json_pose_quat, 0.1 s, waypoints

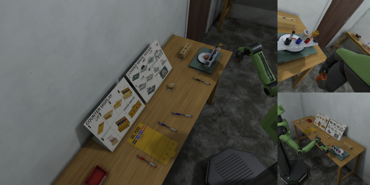R 617 -302 152, 1 0 -100, 88 -47 1, 16, tips 15 31 124, 24 61 126, 6 62 125, -10 43 56. Base. Camera -77 751 1294, 57 -18 -80, -45 -89 -11
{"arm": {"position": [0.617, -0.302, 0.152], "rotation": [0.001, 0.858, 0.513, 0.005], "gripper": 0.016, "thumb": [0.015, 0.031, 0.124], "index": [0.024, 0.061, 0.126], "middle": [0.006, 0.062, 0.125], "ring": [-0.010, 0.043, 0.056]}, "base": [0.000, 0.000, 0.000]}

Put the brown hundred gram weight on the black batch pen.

{"arm": {"position": [0.640, -0.282, 0.194], "rotation": [0.002, 0.849, 0.528, 0.029], "gripper": 0.002, "thumb": [0.018, 0.048, 0.118], "index": [0.022, 0.051, 0.122], "middle": [0.006, 0.055, 0.122]}, "base": [0.000, 0.000, -0.001]}
